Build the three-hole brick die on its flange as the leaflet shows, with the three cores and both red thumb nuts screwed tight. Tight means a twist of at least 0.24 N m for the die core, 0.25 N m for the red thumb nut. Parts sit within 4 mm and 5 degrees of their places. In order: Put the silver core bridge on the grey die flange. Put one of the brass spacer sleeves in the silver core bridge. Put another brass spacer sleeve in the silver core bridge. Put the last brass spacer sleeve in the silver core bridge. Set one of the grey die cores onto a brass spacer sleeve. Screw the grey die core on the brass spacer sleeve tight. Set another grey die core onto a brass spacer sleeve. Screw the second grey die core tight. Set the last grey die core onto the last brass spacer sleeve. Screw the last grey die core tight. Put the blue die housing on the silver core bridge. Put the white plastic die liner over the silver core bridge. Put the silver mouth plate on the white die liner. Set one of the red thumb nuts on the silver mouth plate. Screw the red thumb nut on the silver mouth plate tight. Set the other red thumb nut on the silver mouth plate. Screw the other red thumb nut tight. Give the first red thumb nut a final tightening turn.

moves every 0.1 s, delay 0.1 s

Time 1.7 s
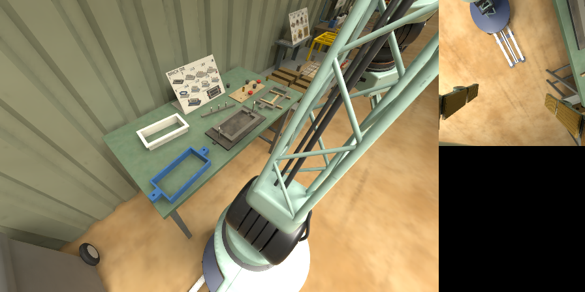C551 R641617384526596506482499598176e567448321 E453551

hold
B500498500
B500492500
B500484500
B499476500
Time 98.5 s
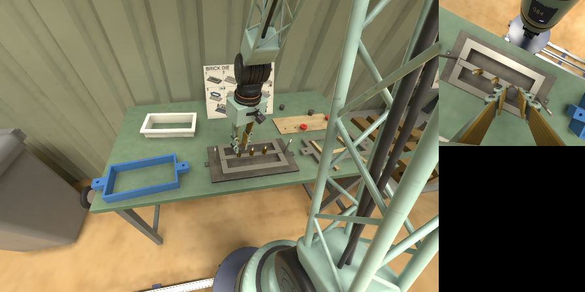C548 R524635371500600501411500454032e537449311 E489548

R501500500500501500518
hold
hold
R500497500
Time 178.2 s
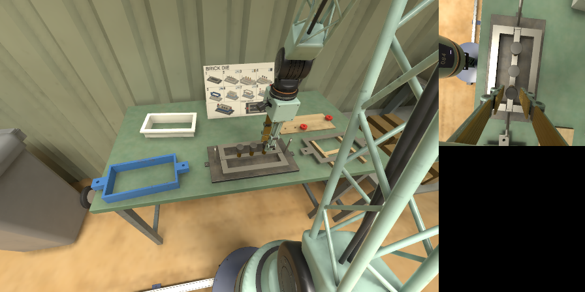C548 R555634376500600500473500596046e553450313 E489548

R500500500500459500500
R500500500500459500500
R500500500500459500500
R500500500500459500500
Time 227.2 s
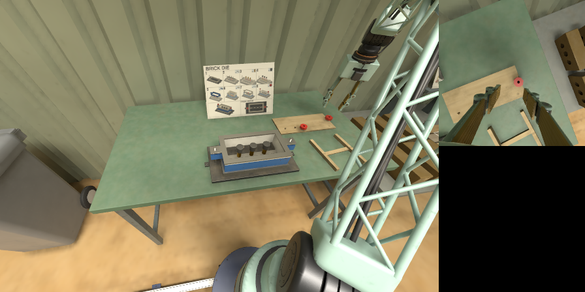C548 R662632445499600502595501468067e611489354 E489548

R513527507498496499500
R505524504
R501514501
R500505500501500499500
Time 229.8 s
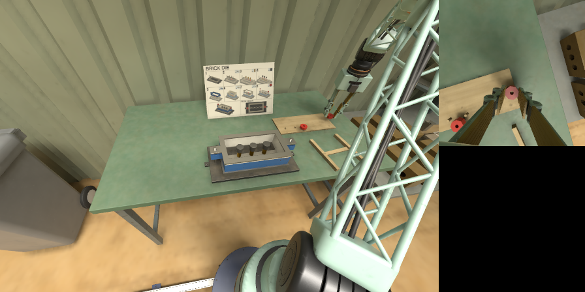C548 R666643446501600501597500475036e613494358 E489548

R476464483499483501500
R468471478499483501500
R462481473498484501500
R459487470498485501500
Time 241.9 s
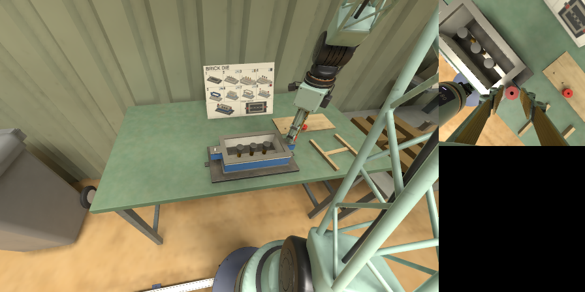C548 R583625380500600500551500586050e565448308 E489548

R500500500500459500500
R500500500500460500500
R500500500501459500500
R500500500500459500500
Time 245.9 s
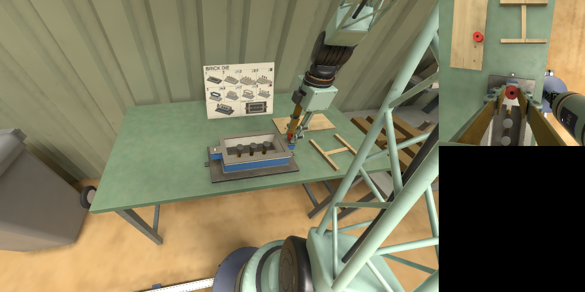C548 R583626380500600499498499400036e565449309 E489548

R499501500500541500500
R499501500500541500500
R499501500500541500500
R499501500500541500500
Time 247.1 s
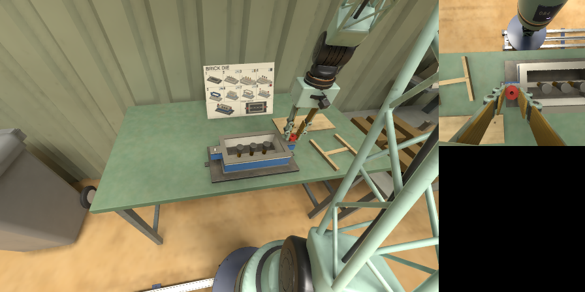C548 R583626380500600500400500502036e565449309 E489548

hold
R500500500
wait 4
R499500500500500500514
R499501500500499500500
hold
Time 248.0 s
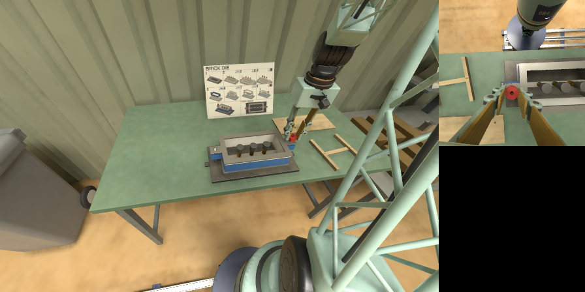C548 R583626380500600500400500503041e565449309 E489548

R500500501500496500500
R500499500500482500500
R500500500500467500500
R500500500500460500500
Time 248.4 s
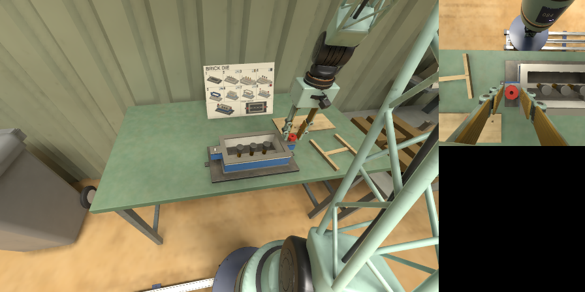C548 R583626380500600499401500484050e565449309 E489548

R500500500500459500500
R500500500500459500500
R500500500500459500500
R500500500500459500500
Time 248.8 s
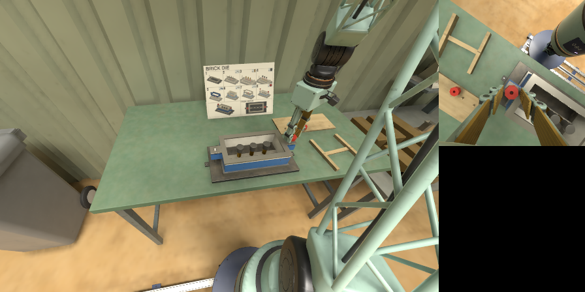C548 R583626380500600499429500430050e565449309 E489548

R500500500500459500500
R500500500500459500500
R500500500500459500500
R500500500500459500500
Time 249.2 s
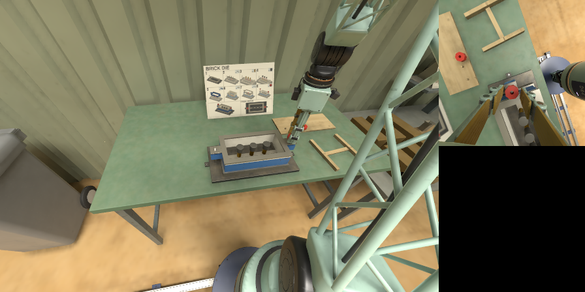C548 R582626380500600500483500402050e564449309 E489548

R500500500500459500500
R500500500500460500500
R501500500500460500500
R501500500500459500500
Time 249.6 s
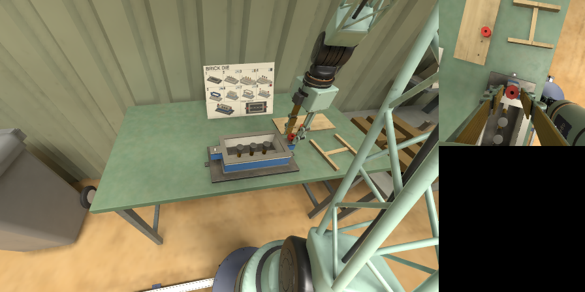C548 R582626380500600500542500409050e565449309 E489548

R500500500500459500500
R499500500500459500500
R500501500500459499500
R500500500500459499500
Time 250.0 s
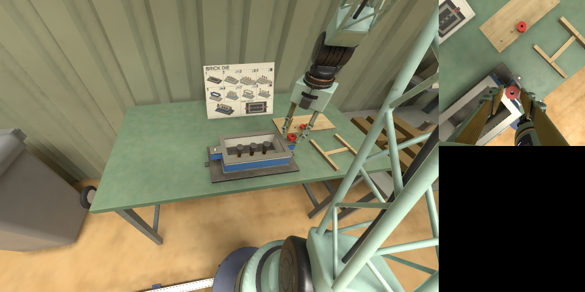C548 R583626380500600500587500451050e564449309 E489548

R500500500500459500500
R500500500500459500500
R500500500500459500500
R500499500500459500500
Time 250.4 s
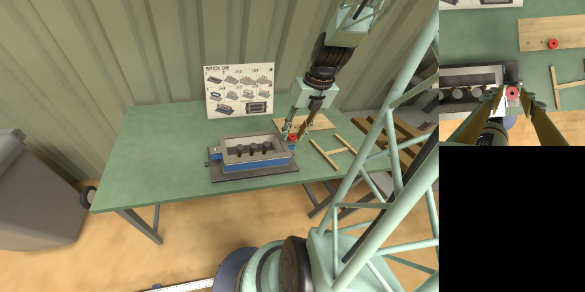C548 R582626380501600501599499510050e564448308 E489548

R500500500500460500500
R500500500500460500500
R500500500500459500500
R500500500500459500500
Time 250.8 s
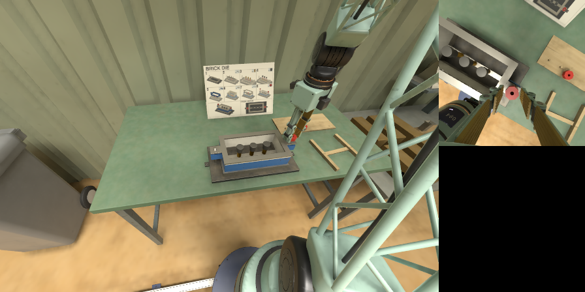C548 R583626380500600501575499566050e565448308 E489548

R500500500500459500500
R500500500500459500500
R500500500500459500500
R500500500500459500500
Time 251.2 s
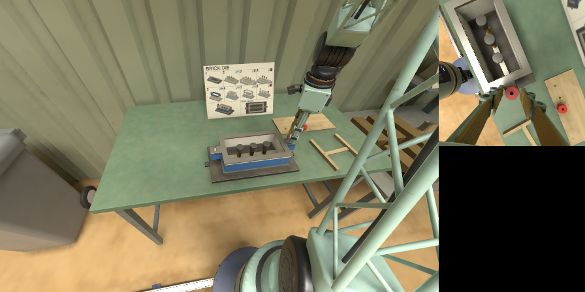C548 R582626380499600501523500597050e565448308 E489548

R500500500500459500500
R500500500500459500500
R500501500500459500500
R500500500500460500500
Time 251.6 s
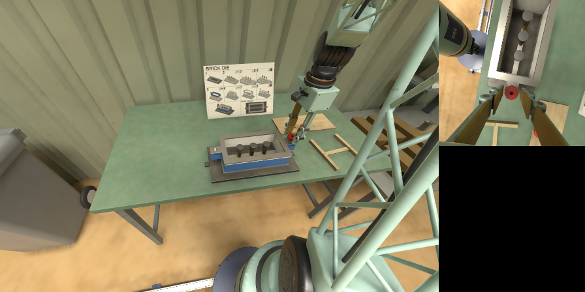C548 R582626380499600500463500593050e565449309 E489548

R500500500500467500500
R500500500500483500500
R500500500500495500475
hold
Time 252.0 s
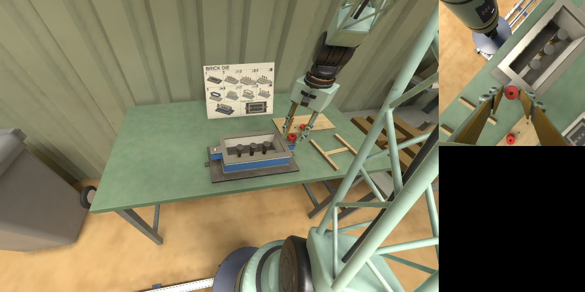C548 R582626380499600500431500572050e565449309 E489548

R500500500501501500500
hold
R500500501500509500500
R500500501500524500500
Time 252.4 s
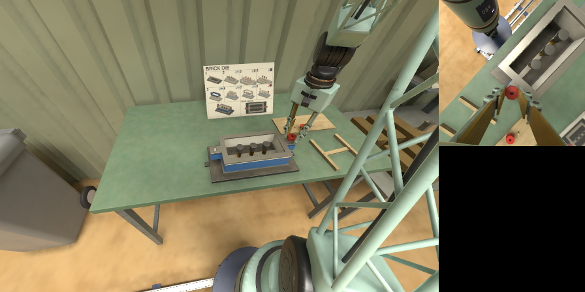C548 R583626380499600500432499573036e565449309 E489548

R500500501500536500500
R500500501500541500500
R500500501500542500500
R500500501500542500500
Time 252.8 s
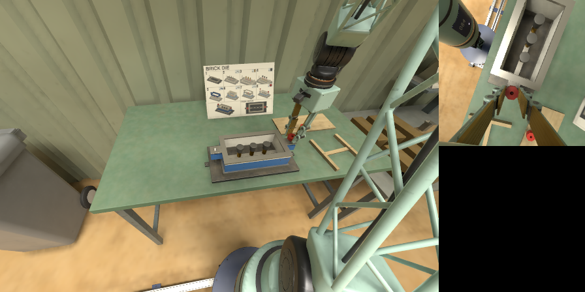C548 R583626380499600500478500597036e565449309 E489548

R500500500500541500500
R500500500500541500500
R500500500500541500500
R500500500500541500500
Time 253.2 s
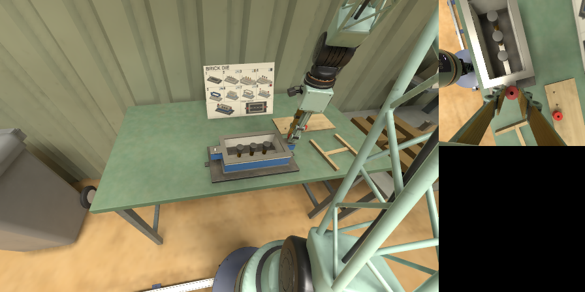C548 R583626380500600501538499592036e565448308 E489548

R500500500500542500500
R500500500500542500500
R500500500500541500500
R500500500500541500500
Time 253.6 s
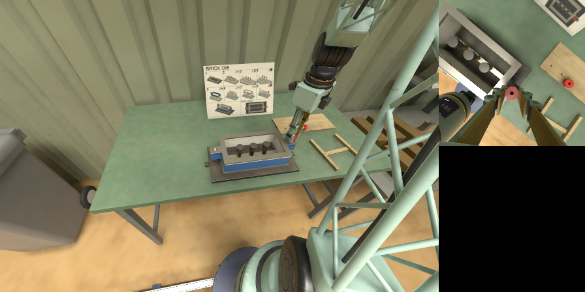C548 R583626380500600501585499553036e565448308 E489548

R500500500500541500500
R500500500500541500500
R500501500500541500500
R500501500500541500500
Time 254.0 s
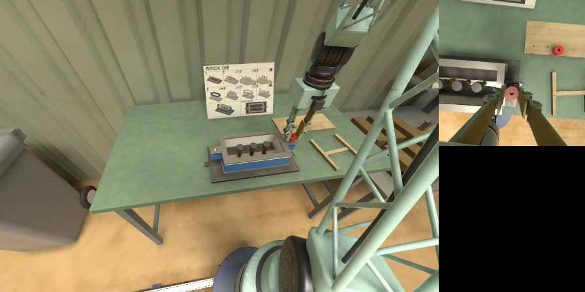C548 R583626380501600500600499494036e564449309 E489548

R500501500500541500500
R499501500500541500500
R499501500501541500500
R499501500500541500500
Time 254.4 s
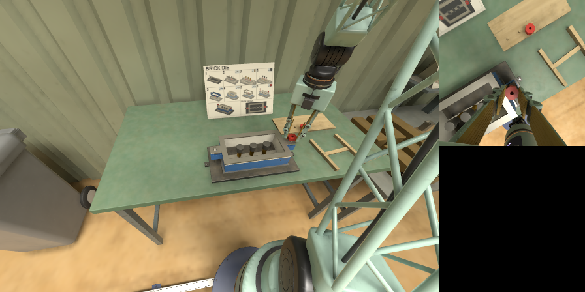C548 R583626380501600500578499437036e564449309 E489548

R499501500500541500500
R499501500500541500500
R499501500500541500500
R499501500500541500500
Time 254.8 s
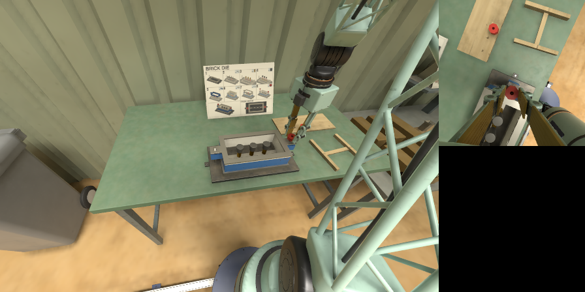C548 R583626380501600499527499404036e564449309 E489548

R499501500500540500500
R499501500500541500500
R499501500500541500500
R499501500500541500500
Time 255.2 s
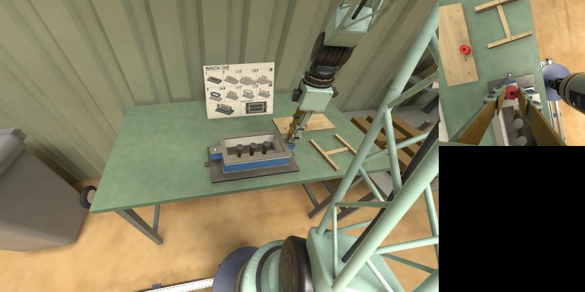C548 R583626380501600499467499406036e565449310 E489548

R499501500501541500500
R499501500501541500500
R499501501500541500500
R499501501500541500500
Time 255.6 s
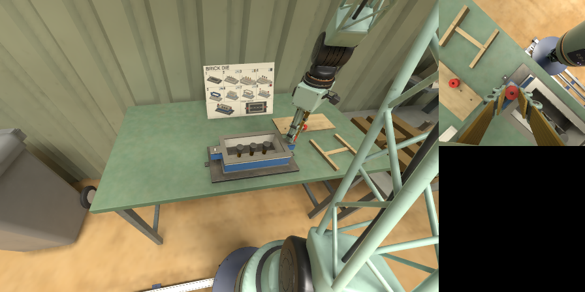C548 R583626380500600499419499442036e565449310 E489548

R499501501501541500500
R499501501501541500500
R499501501501529500500
R499501501501512500500
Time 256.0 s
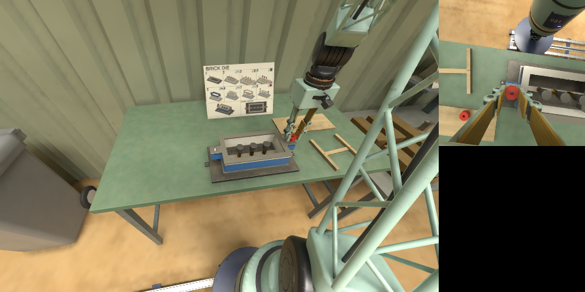C548 R583626380500600499400500497036e565449309 E489548

hold
R499501501500500500500
hold
hold
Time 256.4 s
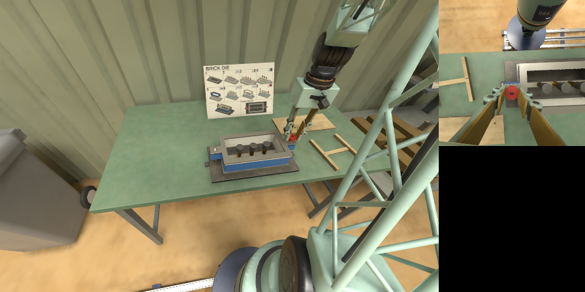C548 R583626380500600499400500503036e565449309 E489548

R500500500500500500500
hold
hold
hold
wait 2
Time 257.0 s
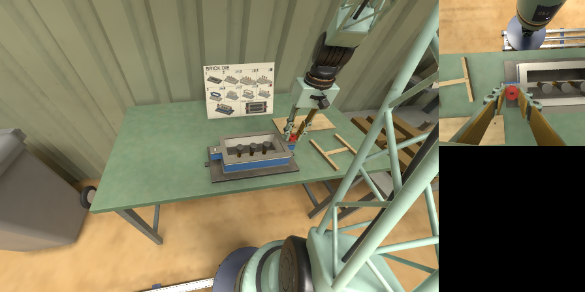C548 R583626380500600499400500503036e565449309 E489548

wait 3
R500500500500499500514
R499501501
R499501501501499500500
R500500500501496500500
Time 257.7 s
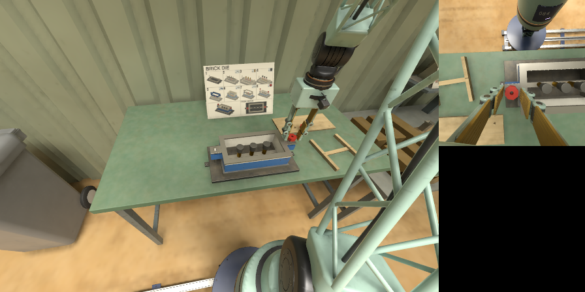C548 R582626380500600499400500502050e565449309 E489548

R500499499500482500500
R500500500500467500500
R500501501500460500500
R500500500500459500500
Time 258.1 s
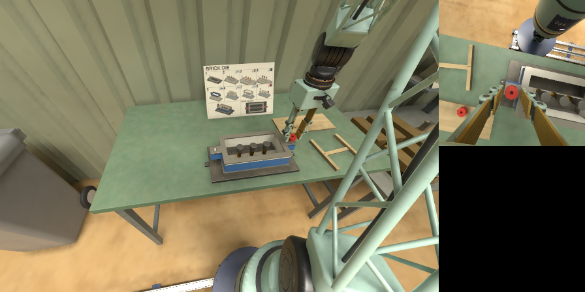C548 R583626380500600500408500462050e565449310 E489548

R500500500500459500500
R500500500500459500500
R500500500500459500500
R500500500500459500500
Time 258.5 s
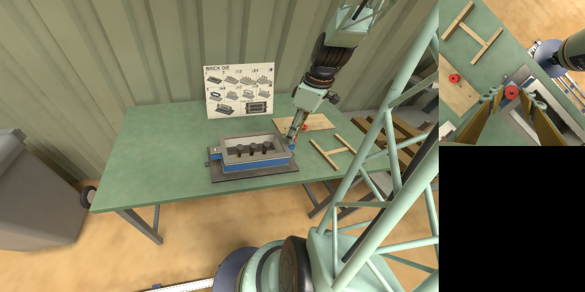C548 R582626380500600499447500415050e565449309 E489548

R500500500500459500500
R500500500500459500500
R500500500500459500500
R500500500500459500500
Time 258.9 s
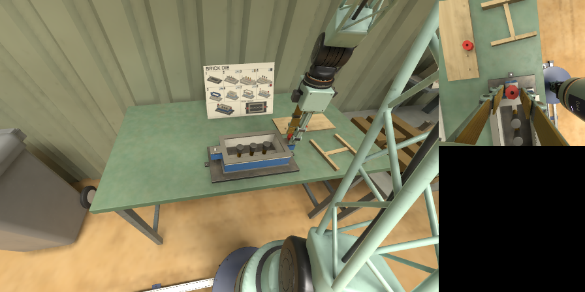C548 R582626380500600500506500400050e565449309 E489548

R500500500500459500500
R500500500500459500500
R501500500500459500500
R501500500500459500500
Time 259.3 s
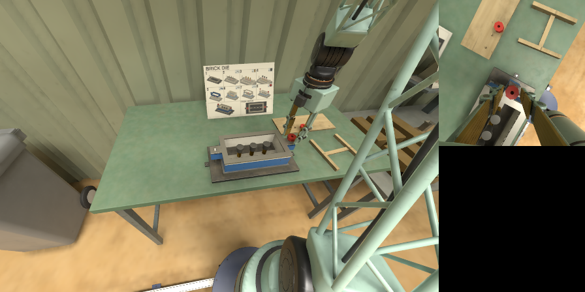C548 R583626380500600500562500422050e565449309 E489548

R500500500500460500500
R499500500500460499500
R500500500500459499500
R500500499500459500500
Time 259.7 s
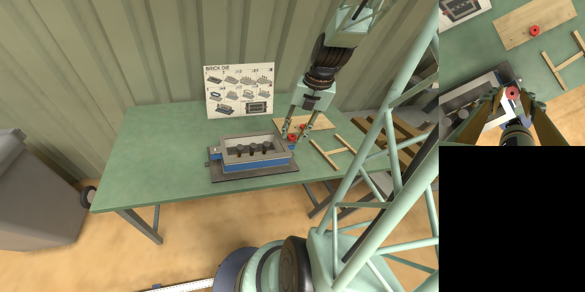C548 R583626380501600500596499472050e565449309 E489548

R501500500500459500500
R500500501500459500500
R500500500500459500500
R500500500500459500500
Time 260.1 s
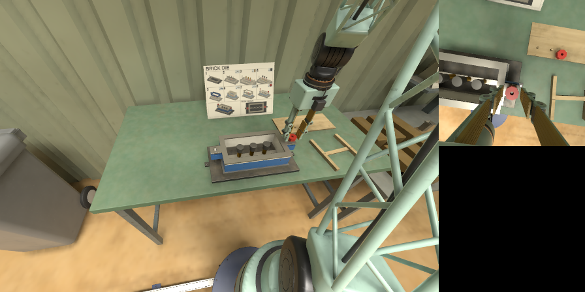C548 R583626380500600501594499533050e565449309 E489548

R500500500500460500500
R500500500500459500500
R500500500500459500500
R500500500500459500500
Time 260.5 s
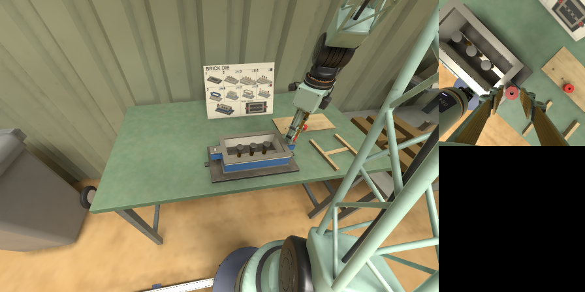C548 R583626380500600501558500581050e565449309 E489548

R500500500500459500500
R500500500500459500500
R500500500500459500500
R500500500500460500500
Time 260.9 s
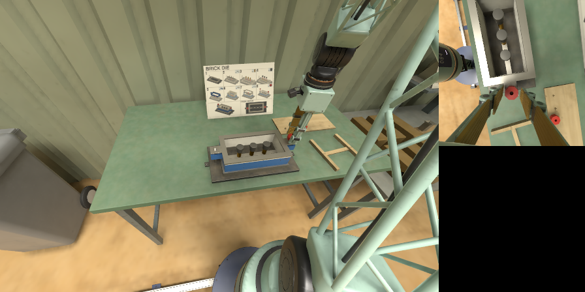C548 R583626380499600500500500600050e565449309 E489548

R500500500500460500500
R500500500500459500500
R500500500500459500500
R500500500500467500500
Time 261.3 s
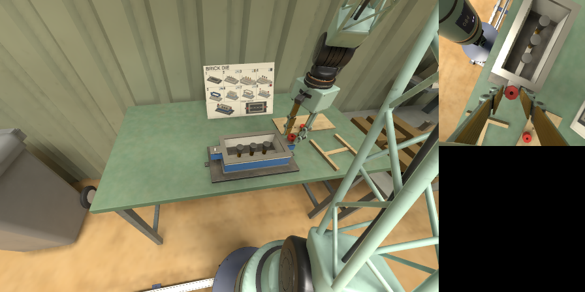C548 R583626380499600500443500582050e565449309 E489548

R500500500500482500500
R500500500501495500475
hold
R500500499500501500500
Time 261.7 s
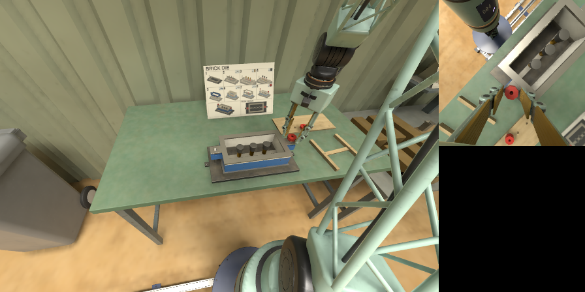C548 R583626380499600501430499572038e565449309 E489548

hold
R499500500500509500500
R499500500500525500500
R499500500500536500500
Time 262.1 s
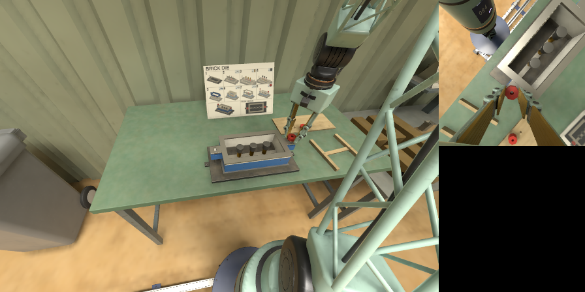C548 R583626380499600500443499582036e565449309 E489548

R499500500500541500500
R499500500500542500500
R499500500500542500500
R499500500500542500500
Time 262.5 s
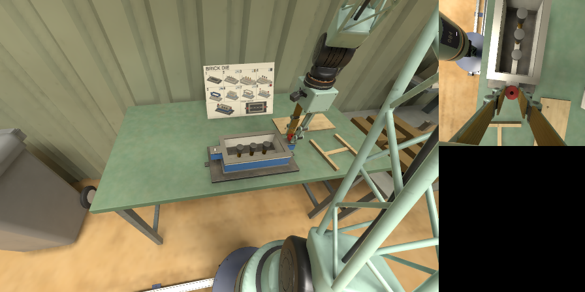C548 R583626380500600501500499600036e565449309 E489548

R499500500500542501500
R500500500500541501500
R500500500500541501500
R499500500500542500500
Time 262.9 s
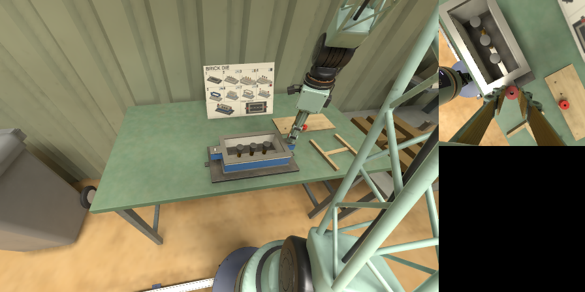C548 R583626380500600501558499581036e565449309 E489548

R499500500500541500500
R500500500500541501500
R500500500500541501500
R500500500500541500500
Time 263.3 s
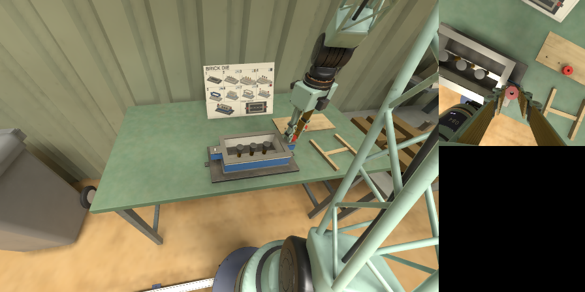C548 R583626380501600501595499532036e565449309 E489548

R500500500500541500500
R500500500500541500500
R500500500500541500500
R500500500500541500500
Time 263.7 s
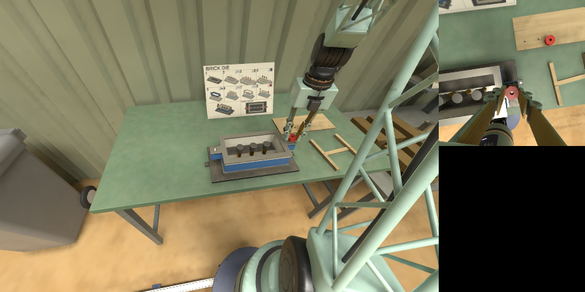C548 R583626380501600500596499472036e565449309 E489548

R500500500500541500500
R500500500500541500500
R500500500500541500500
R500500500500541500500
